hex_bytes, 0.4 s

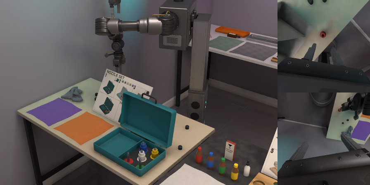R -177 678 2479, 0 100 0, -30 0 -95, 110. L -156 1040 2250, 0 100 -1, 29 1 96, 50. Base. Camera 1230, -1 47 88, 100 2 0

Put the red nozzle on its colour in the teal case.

8008008008008008000008207B3B868008008008C8800800800
